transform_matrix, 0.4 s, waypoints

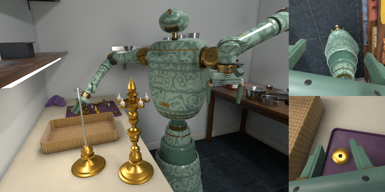R 459 -564 73, 70 -6 -71, -9 -100 0, 48. L 256 364 284, -1 -1 -100, 57 -82 0, 110. Base. Camera 1003 593 523, -71 -64 -28, -66 75 -3
right matrix: 0.707 -0.087 0.702 0.459 -0.061 -0.996 -0.063 -0.564 0.704 0.002 -0.710 0.073; gripper: 0.048
left matrix: 0.819 0.573 -0.010 0.256 0.573 -0.820 -0.005 0.364 -0.012 -0.002 -1.000 0.284; gripper: 0.110
base: 0.000 0.000 0.000

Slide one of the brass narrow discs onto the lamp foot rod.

right matrix: 0.698 0.042 0.715 0.464 0.023 -0.999 0.036 -0.559 0.716 -0.008 -0.698 0.071
left matrix: 0.821 0.570 -0.001 0.256 0.570 -0.821 0.000 0.365 0.000 -0.001 -1.000 0.284
